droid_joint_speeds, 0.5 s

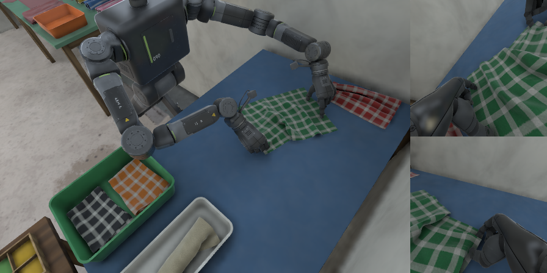R joints 64 22 -81 95 24 -70 102, 540 12 14, 11 37 -92, 96 -28 1, 14, tips 17 25 124, 16 64 125, 6 43 69, -10 41 61, -21 40 56. L joints 59 45 -56 68 80 -54 -24, 607 309 13, -1 -1 -100, -82 57 0, 66, tips 15 7 123, 16 -104 124, 6 -44 74, -10 -40 66, -22 -39 60. Torso joints 271. Base. Camera 778 -454 740, -48 39 -79, 74 66 -12

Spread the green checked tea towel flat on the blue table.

[0.04, 0.14, 0.05, -0.13, 0.17, 0.19, -0.25, 0.84, 0.001, -0.002, 0.002, 0.000, 0.000, 0.000, 0.000, 0.000, 0.004, 0.000, -0.001, 0.005, 0.000, 0.001, 0.002, -0.04, 0.04, -0.03, 0.20, -0.32, 0.06, 0.65, 0.32, 0.000, 0.000, 0.000, 0.000, 0.000, 0.000, 0.000, 0.000, 0.000, 0.000, 0.000, 0.000, 0.000, 0.000, 0.000, 0.000, 0.000, 0.000, 0.000]
